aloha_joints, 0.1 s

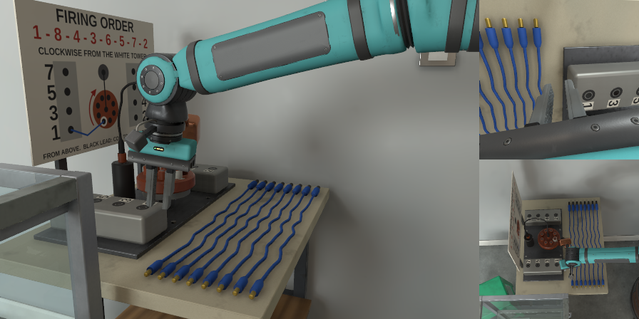R joints 23 13 90 -1 68 72, 757 -299 905, 13 -7 -99, 99 -7 14, 19. Camera 571 387 1142, 5 -97 -22, -100 -5 0
[0.401, 0.223, 1.576, -0.015, 1.186, 1.254, 0.17]

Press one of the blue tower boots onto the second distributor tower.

[0.421, 0.239, 1.581, 0.150, 1.268, 1.279, 0.17]
